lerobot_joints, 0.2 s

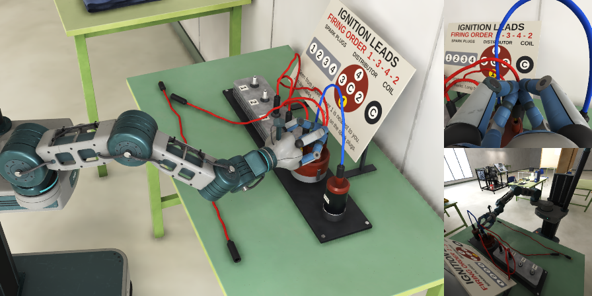R joints 71 -59 66 64 -50 -29 105, 818 -58 208, 86 51 2, 38 -61 -69, 3, tips 0 -10 157, 14 0 159, 0 12 158, -12 0 158. Torso joints 533. Base. Camera 477 -1246 1204, 6 75 -65, 100 -8 0
{"j1.pos": 70.5, "j2.pos": -59.4, "j3.pos": 65.6, "j4.pos": 63.8, "j5.pos": -50.0, "j6.pos": -29.1, "j7.pos": 104.5, "grip.pos": 2, "thumb_x.pos": 0.0, "thumb_y.pos": -9.9, "thumb_z.pos": 157.2, "index_x.pos": 14.2, "index_y.pos": 0.0, "index_z.pos": 158.9, "middle_x.pos": 0.0, "middle_y.pos": 12.4, "middle_z.pos": 157.7, "ring_x.pos": -11.6, "ring_y.pos": 0.0, "ring_z.pos": 158.0, "t1.pos": 533.5, "forward.pos": 0.0, "left.pos": 0.0, "turn_left.pos": 0.0}

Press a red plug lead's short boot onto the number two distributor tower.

{"j1.pos": 69.9, "j2.pos": -58.6, "j3.pos": 67.3, "j4.pos": 62.4, "j5.pos": -51.1, "j6.pos": -29.3, "j7.pos": 103.5, "grip.pos": 0, "thumb_x.pos": 0.0, "thumb_y.pos": 14.4, "thumb_z.pos": 141.2, "index_x.pos": -23.2, "index_y.pos": 0.0, "index_z.pos": 131.2, "middle_x.pos": 0.0, "middle_y.pos": -23.0, "middle_z.pos": 131.9, "ring_x.pos": 23.9, "ring_y.pos": 0.0, "ring_z.pos": 130.9, "t1.pos": 533.5, "forward.pos": 0.0, "left.pos": 0.0, "turn_left.pos": 0.0}
